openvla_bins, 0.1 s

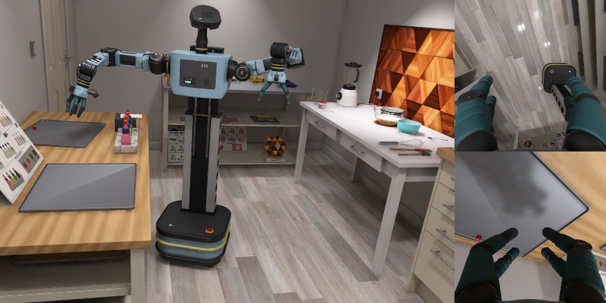R -749 -191 1901, -37 92 12, 60 34 -73, 36, tips 18 -26 131, 19 26 131, -19 26 131, -19 -27 131. L 213 -234 1780, -7 94 34, -99 -12 12, 112, tips 19 66 131, 19 -66 131, -19 -66 131, -19 66 131. Base. Camera 1482, 7 -94 -33

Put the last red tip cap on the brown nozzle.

107 129 136 125 130 133 82 128 128 128 128 128 128 128 128 128 128 128 128 128 128 128 128 128 128 255 128 128 128 128 128 128 128 128 128 128 128 128 128 128 128
